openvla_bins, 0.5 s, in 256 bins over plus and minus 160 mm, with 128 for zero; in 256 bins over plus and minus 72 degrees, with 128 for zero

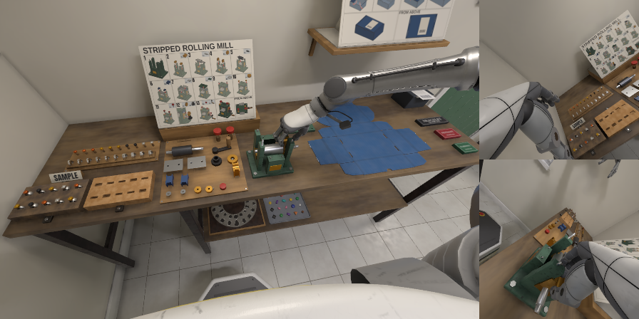R 174 -67 679, -5 47 88, -98 13 -13, 21, tips 16 33 133, 25 71 135, 7 70 135, -11 47 60. L -569 -75 259, 0 62 78, 16 77 -62, 104, tips 9 10 133, 25 -112 135, 6 -113 135, -11 -113 131. Base. Head -9 51. Camera 602, 0 -62 -78

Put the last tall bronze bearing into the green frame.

127 117 114 128 128 128 62 128 126 128 128 130 128 128 129 128 128 126 130 128 128 128 128 128 128 255 128 128 128 128 128 128 128 128 128 128 128 128 128 128 128 128 128
